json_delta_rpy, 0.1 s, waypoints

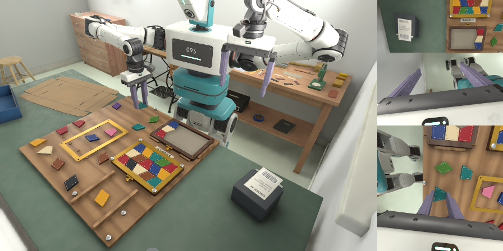R 359 -137 64, 0 -1 -100, 98 -21 0, 38. L 330 299 261, 0 0 -100, 0 -100 0, 128. Base. Camera 988 476 602, -69 -39 -61, -51 86 2

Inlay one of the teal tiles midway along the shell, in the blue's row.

{"right": {"position": {"x": 4.8, "y": 87.7, "z": 4.0}, "rotation": {"roll": 0.2, "pitch": -0.1, "yaw": 0.0}, "grip": 0.27}, "left": {"position": {"x": 0.5, "y": -0.1, "z": -0.1}, "rotation": {"roll": -0.1, "pitch": 0.0, "yaw": 0.0}}, "base": {"forward": 0.4, "left": 0.0, "turn_left": 0.0}}
